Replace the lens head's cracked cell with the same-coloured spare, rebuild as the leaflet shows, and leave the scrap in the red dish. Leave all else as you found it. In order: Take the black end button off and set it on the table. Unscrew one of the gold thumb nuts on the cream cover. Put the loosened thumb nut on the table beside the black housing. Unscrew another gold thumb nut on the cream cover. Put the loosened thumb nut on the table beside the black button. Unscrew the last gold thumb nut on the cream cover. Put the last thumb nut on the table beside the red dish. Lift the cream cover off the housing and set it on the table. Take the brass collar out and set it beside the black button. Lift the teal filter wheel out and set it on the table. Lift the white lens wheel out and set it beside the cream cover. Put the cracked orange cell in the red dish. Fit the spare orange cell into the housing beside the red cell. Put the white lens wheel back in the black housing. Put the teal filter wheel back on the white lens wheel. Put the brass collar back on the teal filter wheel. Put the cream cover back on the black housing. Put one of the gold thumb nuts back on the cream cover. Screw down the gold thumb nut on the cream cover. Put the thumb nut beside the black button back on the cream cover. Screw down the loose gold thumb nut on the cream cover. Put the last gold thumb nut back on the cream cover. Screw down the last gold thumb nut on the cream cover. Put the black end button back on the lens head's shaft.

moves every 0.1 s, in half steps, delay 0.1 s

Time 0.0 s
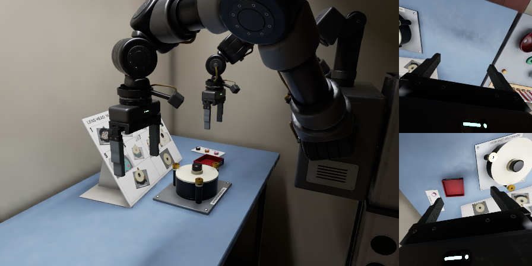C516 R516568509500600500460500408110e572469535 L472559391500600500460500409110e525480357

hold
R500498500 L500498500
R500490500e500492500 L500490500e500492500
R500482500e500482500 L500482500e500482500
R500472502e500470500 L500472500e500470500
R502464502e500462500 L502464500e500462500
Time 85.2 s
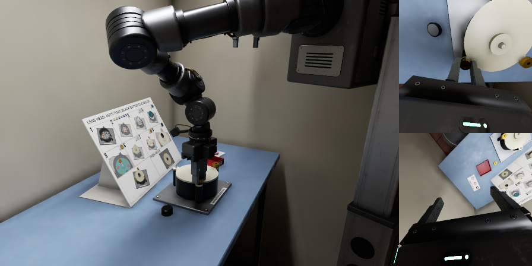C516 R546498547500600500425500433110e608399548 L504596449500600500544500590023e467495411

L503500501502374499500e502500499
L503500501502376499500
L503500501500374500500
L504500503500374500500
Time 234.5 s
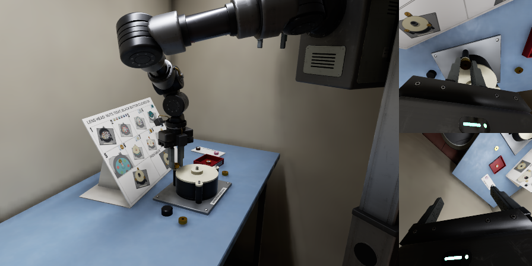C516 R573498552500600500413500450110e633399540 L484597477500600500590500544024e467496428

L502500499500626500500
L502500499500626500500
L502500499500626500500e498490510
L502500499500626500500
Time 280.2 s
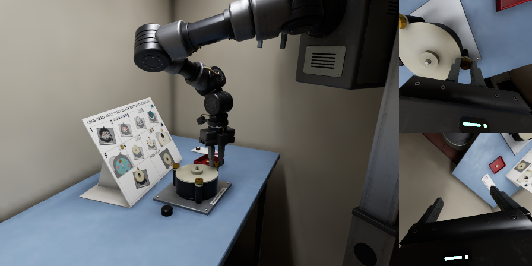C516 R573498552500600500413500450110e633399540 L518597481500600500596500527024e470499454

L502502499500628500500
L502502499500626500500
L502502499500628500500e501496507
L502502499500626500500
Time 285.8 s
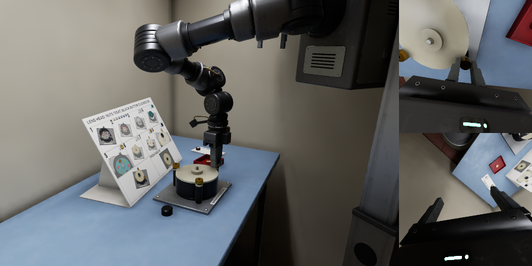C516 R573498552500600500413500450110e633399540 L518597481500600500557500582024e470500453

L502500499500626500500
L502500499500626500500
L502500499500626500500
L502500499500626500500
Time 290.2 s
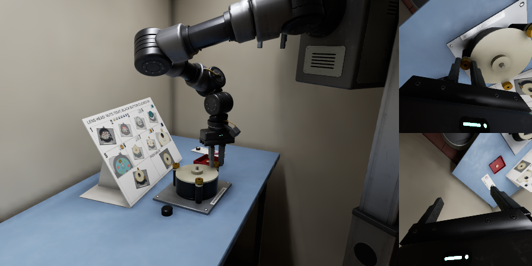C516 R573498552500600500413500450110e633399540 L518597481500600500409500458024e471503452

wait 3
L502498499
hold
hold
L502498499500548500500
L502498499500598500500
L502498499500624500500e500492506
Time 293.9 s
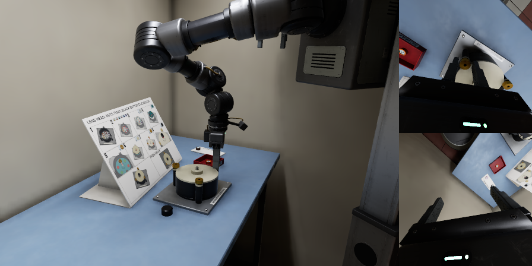C516 R573498552500600500413500450110e633399540 L518597481500600500489500401032e470498455

L500500500500406500500
L500500500500380500500
L500500500500376500500
L500500500500374500500e502504499
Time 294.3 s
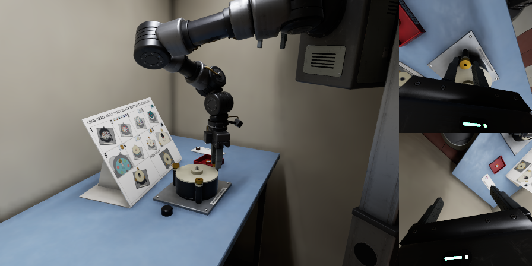C516 R573498552500600500413500450110e633399540 L518597481500600500550500413032e470499455

L501500502500372500500
L501500502500372500500
L500500500500374500500e500502497
L499500498500374500500
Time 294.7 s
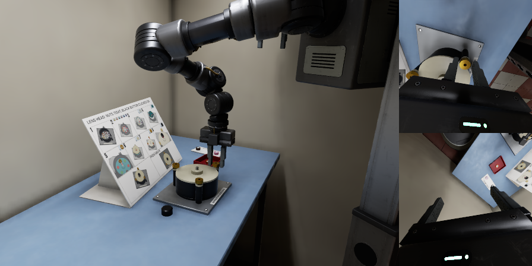C516 R573498552500600500413500450110e633399540 L518597481500600500596500473032e470499454

L500498500501374502500
L502500499500374500500
L502500499500374500500e501502502
L500500500500374500500
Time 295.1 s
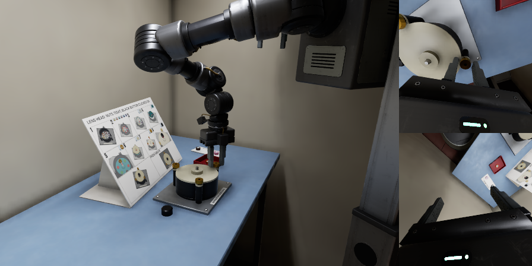C516 R573498552500600500413500450110e633399540 L518597480500600500576500565032e470500453

L500498503500374500500
L500500500500372500500
L500500500500372500500e503502500
L502500499500376500500
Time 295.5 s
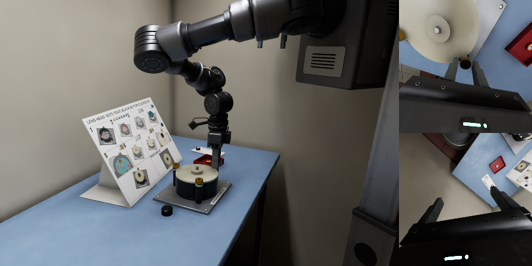C516 R573498552500600500413500450110e633399540 L518597481500600500509500600032e470501453

L500500500500374500500
L500500500500374500500
L500500500500374500500e501502502
L500500500500374500500
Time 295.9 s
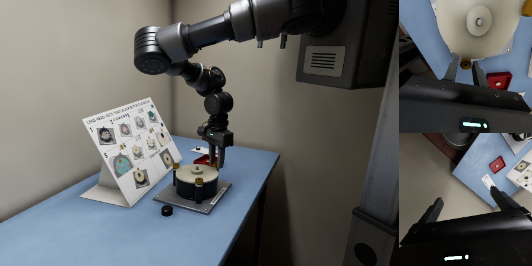C516 R573498552500600500413500450110e633399540 L518597481500600500430500571032e471502452

L500498500500374500500
L500498500500374500500
L502500499500382500468
L500500500500422500500e501500502
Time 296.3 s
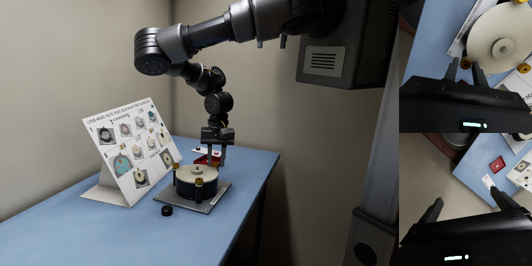C516 R573498552500600500413500450110e633399540 L518597481500600500400500492032e471502452

L500500500500468500500
hold
hold
hold
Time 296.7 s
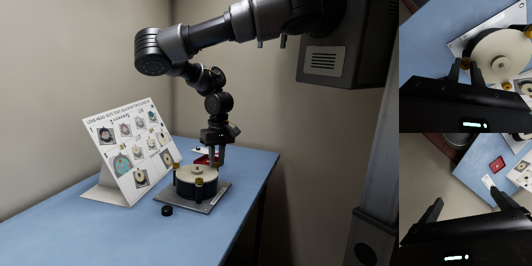C516 R573498552500600500413500450110e633399540 L518597480500600500409500458023e471503452

L501500502500550500500
L501500502500598500500
L501500502500624500500e500494506
L501500502500626500500
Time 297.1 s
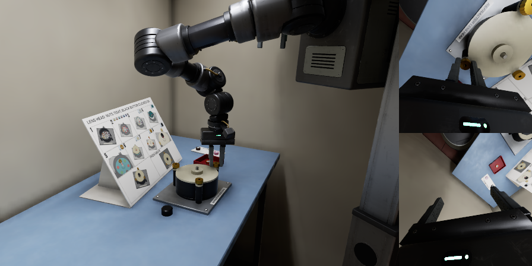C516 R572498552500600500413500450110e633399540 L518597480500600500400500499023e471503452

L501500502500626500500
L503500500500626500500
L503500500500626500500e501494507
L503500500500626500500
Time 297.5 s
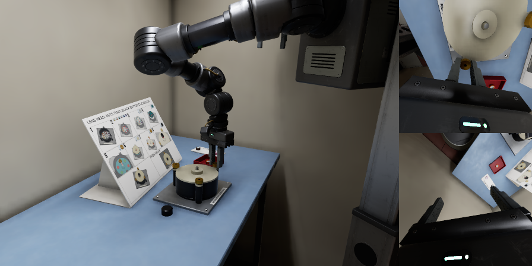C516 R572498552500600500413500450110e633399540 L518597481500600500435500576023e470502452

L503500500498626501500
L503500500498628501500
L504500499500626500500
L504500499499626498500e498494504
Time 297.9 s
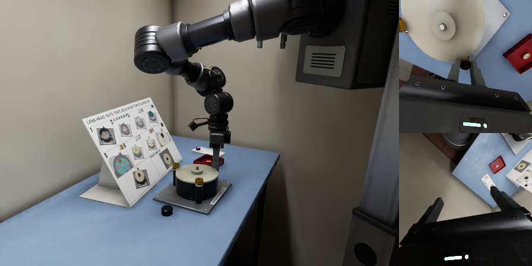C516 R572498552500600500413500450110e633399540 L518597481499600500528500596023e471501453

L504500499499624498500
L503500497499626498500
L503500497499628498500e500492506
L503500497497628500500
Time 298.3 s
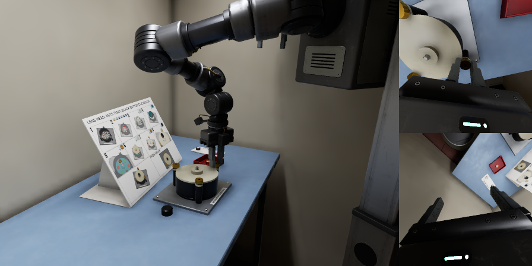C516 R572498552500600500413500450110e633399540 L518597481500600500587500550023e470500454

L503500497498626501500
L502500496500626500500
L500500497500626500500
L500500497500626500500e501494504
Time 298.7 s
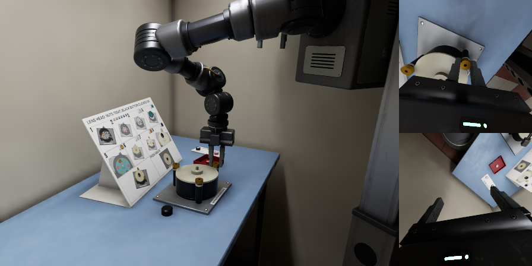C516 R573498552500600500413500450110e633399540 L518597481500600500594500466023e470499455

L500500497498628501500
L500500497498626501500
L500500497498626501500
L499500498500618500500e501494504
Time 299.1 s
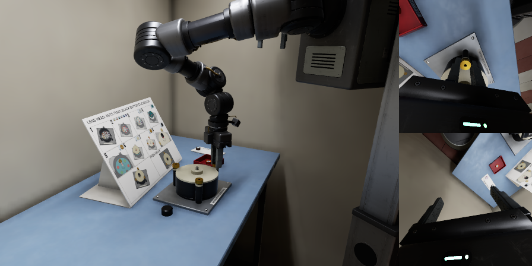C516 R573498552500600500413500450110e633399540 L518597481500600500534500406023e470499455

L499500498500578500500
L499500498498534501510
L499500498498506501509
hold
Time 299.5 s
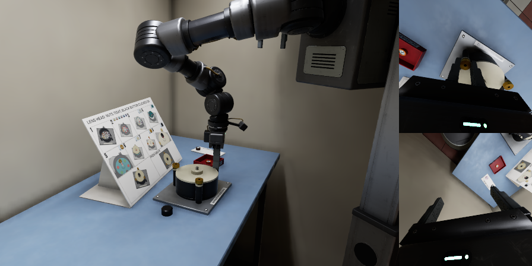C516 R573498552500600500413500450110e633399540 L518597481500600500488500401030e470498456

hold
L501500502500492500500
L501498502500452500500
L500498500500406500500
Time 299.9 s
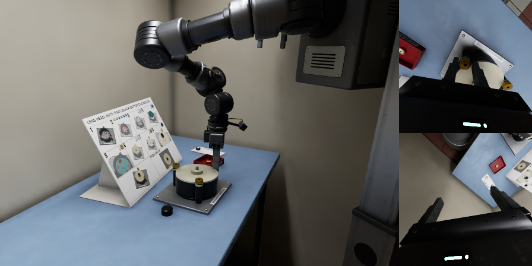C516 R573498552500600500413500450110e633399540 L518597481500600500493500400032e470498456

L500500500500380500500
L500500500500374500500e500502497
L502500499500376500500
L501500502501374502500
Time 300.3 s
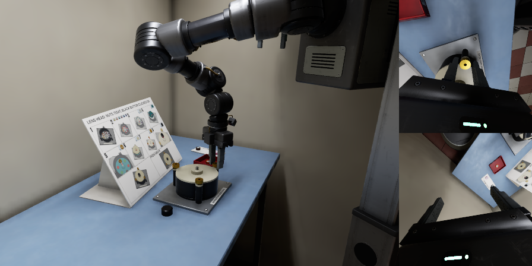C516 R572498552500600500413500450110e633399540 L518597481500600499568500426032e470499455

L500500500501374502500
L500500500501374502500e500504497
L502500499500374500500
L500500500500372500500
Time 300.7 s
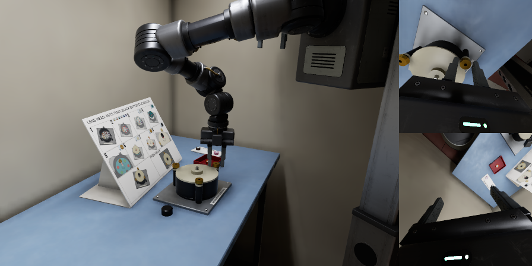C516 R573498552500600500413500450110e633399540 L518597481500600500600500505032e470500454

L500500500500374500500e500502497
L500500500500376500500
L500500500501374502500
L500500500500374500500e502502499
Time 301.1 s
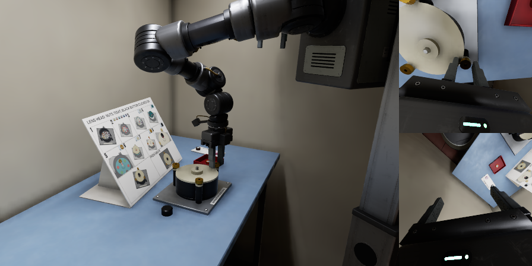C516 R573498552500600500413500450110e633399540 L518597481500600500560500580032e470500454

L500500500500372500500
L500500500500374500500
L502500499500374500500
L502498499500374500500e500500500
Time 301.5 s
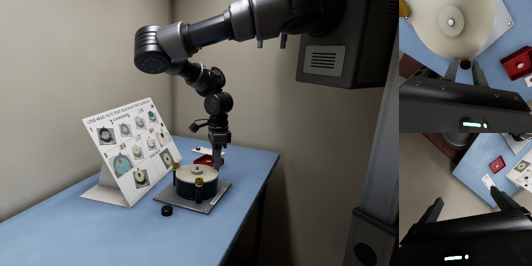C516 R573498552500600500413500450110e633399540 L518597481500600500467500594032e471502452

L500498500500374500500
L501500502500374500500
L500500500500374500500
L500500500500376500500
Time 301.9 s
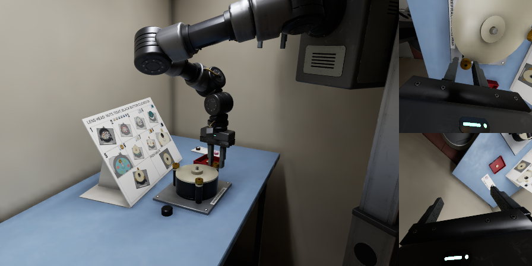C516 R573498552500600500413500450110e633399540 L518597481500600500410500544032e471502452

L500500500500374500500e501500502
L500500500500382500468
L501500502500422500500
L502500499500468500500
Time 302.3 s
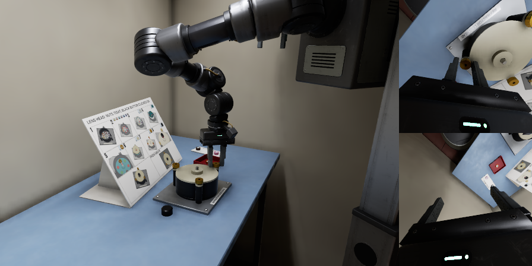C516 R573498552500600500413500450110e633399540 L518597481500600500407500464025e471502452

L502500499500494500500
hold
hold
L502500499500550500500
L502500499500598500500
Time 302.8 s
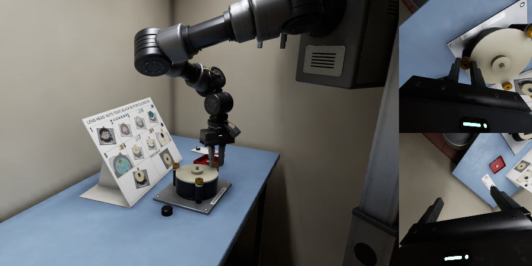C516 R572498552500600500413500450110e633399540 L518597481500600500409500458023e471503451

L502500499500624500500e501494507
L502500499500626500500
L502500499498626501500
L502500499498626501500
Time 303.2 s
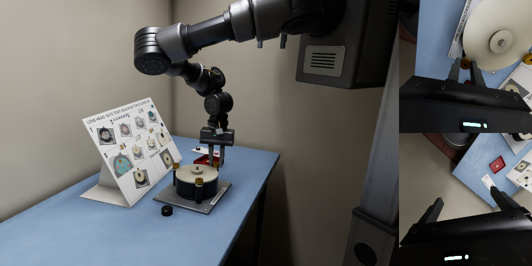C516 R573498552500600500413500450110e633399540 L518597481500600500405500531023e471502452

L502500499500626500500
L502500499500628500500e500494506
L502500499500626500500
L502500499500626500500
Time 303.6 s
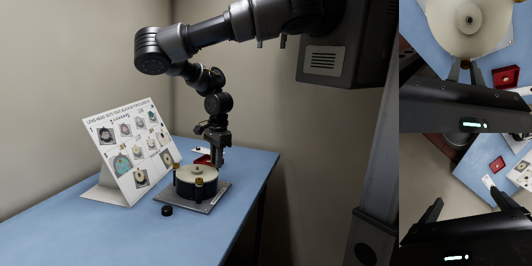C516 R573498552500600500413500450110e633399540 L518597481500600500464500593023e471501452

L502500499500626500500
L502500499500626500500e501492507
L502500499498626501500
L502500499498626501500
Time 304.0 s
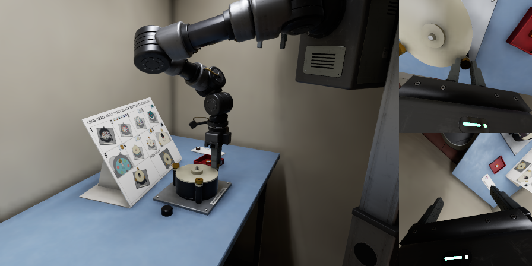C516 R572498552500600500413500450110e633399540 L518597481500600500548500588023e470501453

L502500499500626500500
L502500499500626500500
L502500499498626501500e499494508
L502500499498626501500
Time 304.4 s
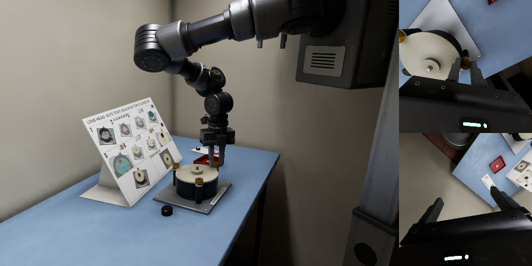C516 R573498552500600500413500450110e633399540 L518597481500600500598500519023e470500454

L502500499498624501500
L502500499500626500500
L502500499500626500500e501494507
L502500499500628500500
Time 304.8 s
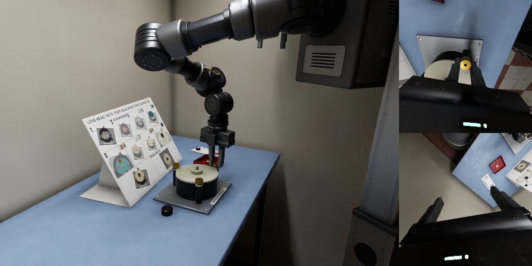C516 R573498552500600500413500450110e633399540 L518597481500600500578500437023e470499454

L502500499500626500500
L502500499498618501500
L502500499498586501500
L502500499500550500500
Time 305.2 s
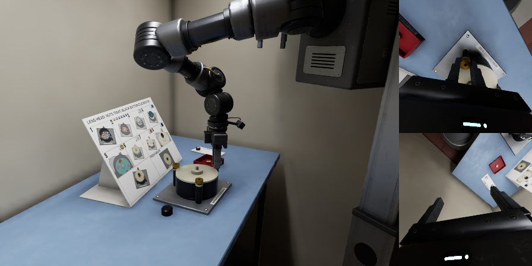C516 R573498552500600500413500450110e633399540 L518597481500600500504500400024e470498455

L499500498500520500500
L499500498500508500500
hold
hold
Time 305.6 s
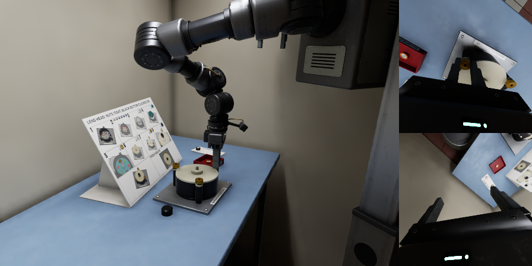C516 R573498552500600500413500450110e633399540 L518597481500600500482500402024e470499455

L500500500500518500500e499490508
L500500500500532500500
L500500500500528500500
hold
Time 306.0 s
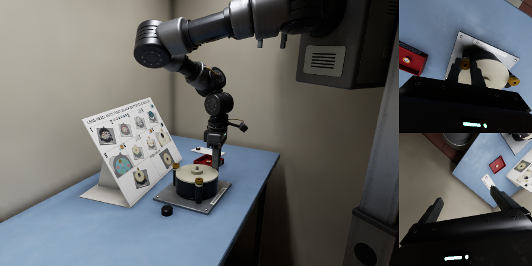C516 R573498552500600500413500450110e633399540 L518597481500600500469500405024e470497456

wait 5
L499502498
hold
hold
hold
L500502500500514500500
